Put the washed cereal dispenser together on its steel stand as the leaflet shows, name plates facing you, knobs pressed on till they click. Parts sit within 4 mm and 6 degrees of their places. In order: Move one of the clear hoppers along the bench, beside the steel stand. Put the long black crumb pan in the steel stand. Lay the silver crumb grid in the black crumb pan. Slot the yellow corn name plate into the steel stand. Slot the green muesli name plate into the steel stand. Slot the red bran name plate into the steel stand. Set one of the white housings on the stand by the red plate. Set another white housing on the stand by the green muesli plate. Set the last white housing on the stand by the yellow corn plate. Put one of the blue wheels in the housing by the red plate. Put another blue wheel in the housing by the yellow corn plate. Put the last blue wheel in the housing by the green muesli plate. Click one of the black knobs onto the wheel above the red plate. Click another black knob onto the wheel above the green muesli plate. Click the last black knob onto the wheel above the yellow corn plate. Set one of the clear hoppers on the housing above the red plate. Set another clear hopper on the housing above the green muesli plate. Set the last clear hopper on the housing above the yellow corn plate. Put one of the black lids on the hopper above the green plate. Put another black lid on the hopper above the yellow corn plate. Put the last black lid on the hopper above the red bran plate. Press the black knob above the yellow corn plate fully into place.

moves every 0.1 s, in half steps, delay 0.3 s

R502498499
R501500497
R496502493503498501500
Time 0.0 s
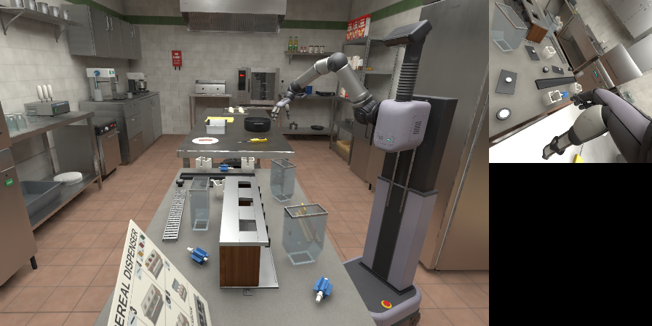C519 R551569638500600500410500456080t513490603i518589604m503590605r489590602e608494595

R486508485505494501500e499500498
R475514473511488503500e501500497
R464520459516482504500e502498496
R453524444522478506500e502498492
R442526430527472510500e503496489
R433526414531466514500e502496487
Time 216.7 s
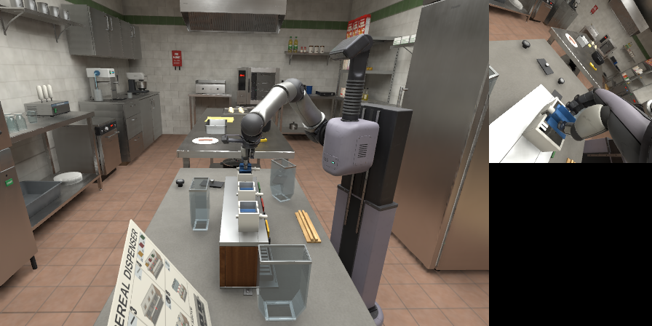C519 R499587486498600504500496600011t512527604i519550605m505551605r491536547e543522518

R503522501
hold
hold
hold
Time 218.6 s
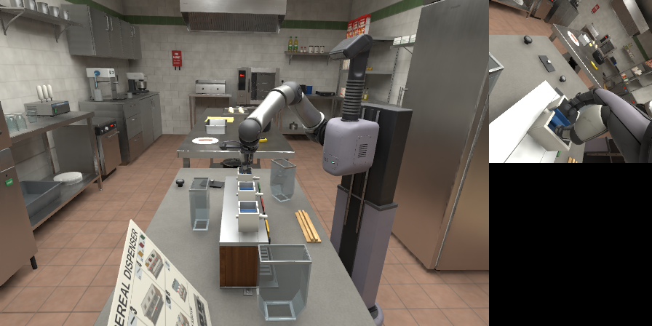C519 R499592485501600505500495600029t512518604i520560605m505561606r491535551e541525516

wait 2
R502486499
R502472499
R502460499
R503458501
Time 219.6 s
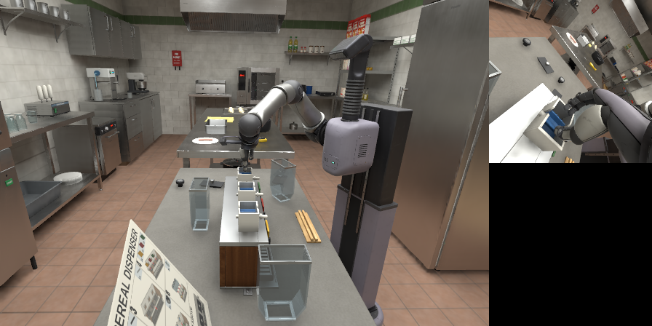C519 R499588485501600505500495600030t512518604i520560605m505561606r492534555e542523517

R502498499
hold
R501496509500492500500t501492500i500508500m500508500
R499492526500478500500t501486500i500514500m500514500e505472532
R496484549498458501500e513450557
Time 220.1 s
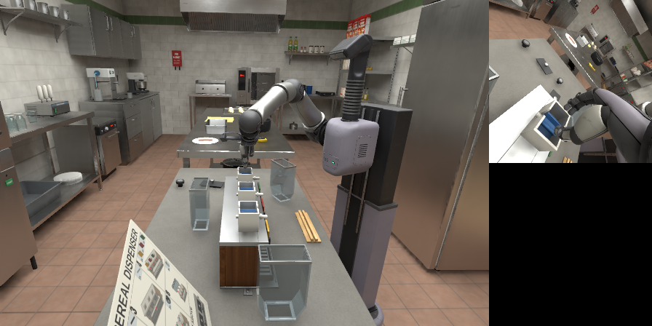C519 R499585485501600505500495600030t512518604i520560605m505561606r492534555e542523517

R495478570498440501500t500493500e522432585
R495472589498424501500e532424609
R494470601499414498500e538424631
R494472608499406498500e540434651
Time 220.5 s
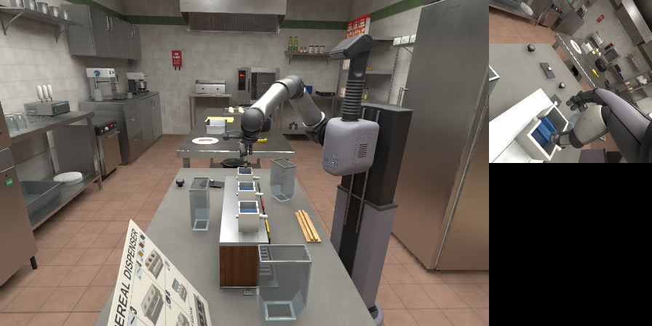C519 R498583489500600504487496599055t513506605i520573606m505574606r492534555e543519521

R494476612499404498500e539450665
R494482608500408500500e528474678
R495488598500416500500e509506685
R484494584500422500500e487538682
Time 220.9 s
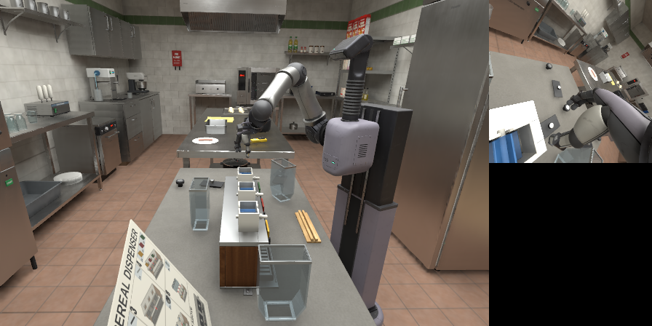C519 R497579505499600503444497583058t513504605i520574605m505575606r492534555e548508539

R462498569500424500500e467570673
R443504569500422500500e459604675
R432512582500416500500e461648686
R441524600500414500500e481680685
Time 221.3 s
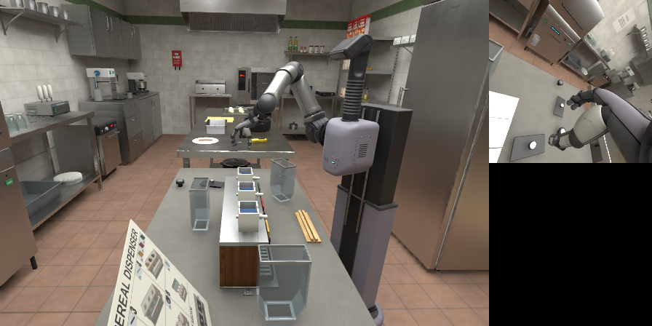C519 R495577521498600501413498549058t513504605i520574605m505575606r492534555e551506568

R462538608500414500500e506706671
R486550606500416500500e522736640
R513560590500418500500
R530568575500418500500e541762562
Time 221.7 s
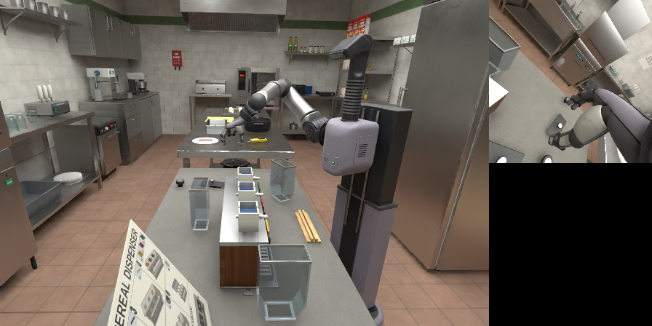C519 R485579534498600500400498506058t513504605i520574605m505575606r492534555e545525596

R544572562500422500500e551720528
R549574552503426501500e566664514
R541578550503424501500e572606511
R527584549503418501500e563554512
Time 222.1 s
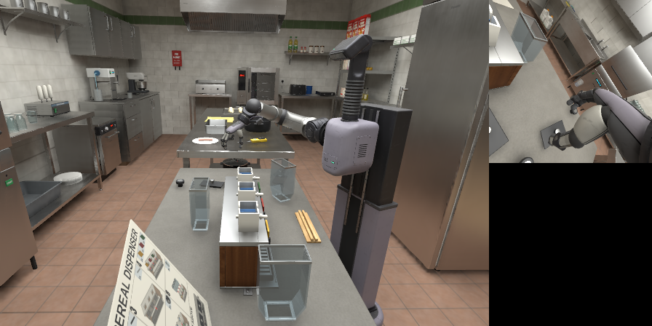C519 R486588548499600499408498462058t513504605i520574605m505575606r492534555e549564616

R508590553502412499500e546522510
R498594555502408499500e522506506
R494592552500410500500
R495588547501416502500
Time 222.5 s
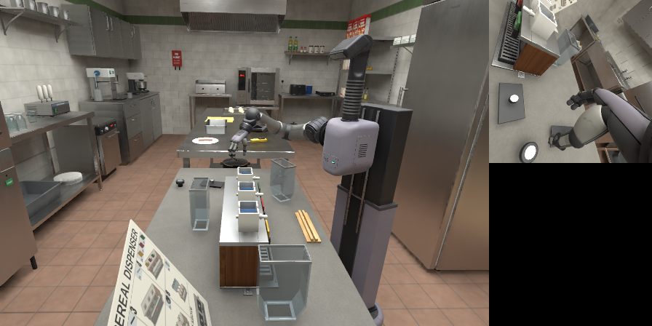C519 R492601556499600499432499427058t513504605i520574605m505575606r492534555e559585618

R497578539501430502500
R497568530501444502500
R498562520501464502500
R499558510
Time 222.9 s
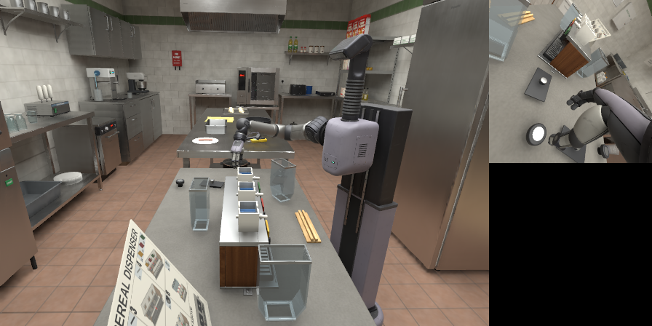C519 R492615565500600499473499404058t513504605i520574605m505575606r492534555e561586618

R500548504502492499500
R502532499
hold
R501508497
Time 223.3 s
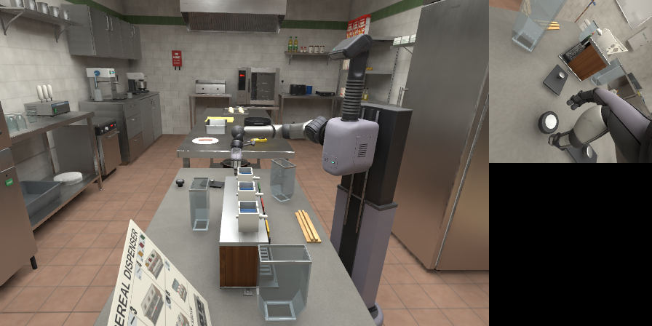C519 R491626568500600499493499400058t513504605i520574605m505575606r492534555e559583618

hold
hold
hold
R502512496501500502500
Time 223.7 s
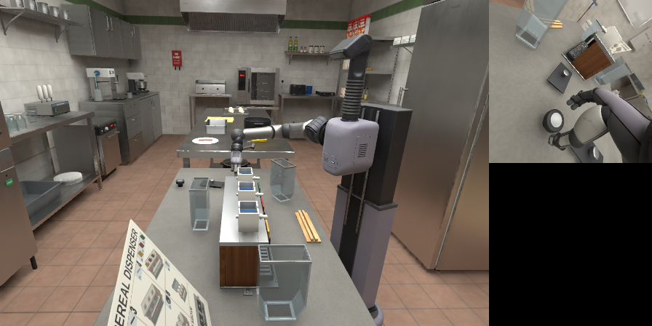C519 R491629568501600500494500400058t513504605i520574605m505575606r492534555e558583618

R504524495e506514499
R504536495
R503538498
R502532499
R500522500
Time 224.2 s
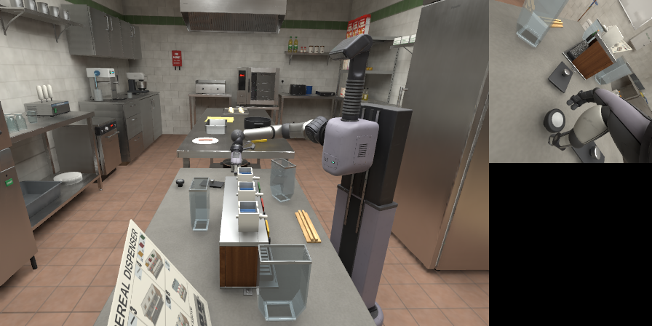C519 R491630568500600500494500400058t513504605i520574605m505575606r492534555e558583618

R499512498
hold
hold
R502500499
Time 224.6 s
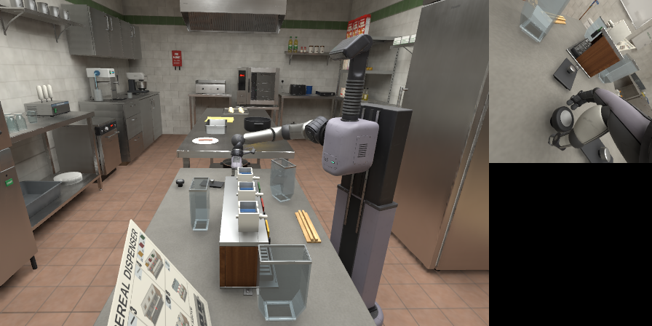C519 R492636568500600500494500400058t513504605i520574605m505575606r492534555e558584618

hold
hold
hold
Rt500505500i500496500m500495500
